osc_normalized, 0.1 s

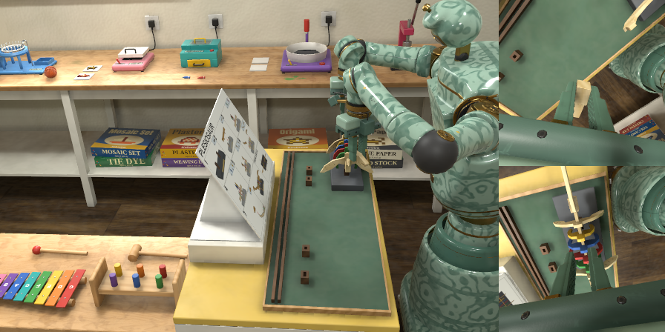R 430 -85 200, -1 5 -100, -100 -2 1, 18. L 418 257 235, 0 0 -100, -82 -57 0, 18. Base. Camera 516 1536 927, 13 -86 -49, -99 -12 -5

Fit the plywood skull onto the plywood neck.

[0.000, 0.000, 0.000, 0.000, 0.000, 0.000, 0.67, 0.006, -0.064, 0.004, -0.012, -0.002, -0.099, 1.00, 0.000, 0.000, 0.000]
